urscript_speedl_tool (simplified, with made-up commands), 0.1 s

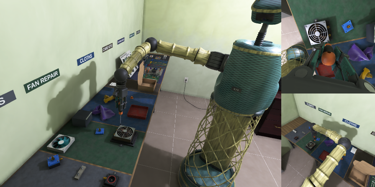R -103 624 942, -1 100 -1, -74 0 68, 31. Base. Camera 858, 3 48 88, 100 -6 0

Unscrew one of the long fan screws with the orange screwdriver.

speedl(in_tool([0.000, 0.000, 0.000, 0.00, 0.00, 0.00]), a=5)
rq_move(255)
set_base([0.000, 0.000, 0.00])
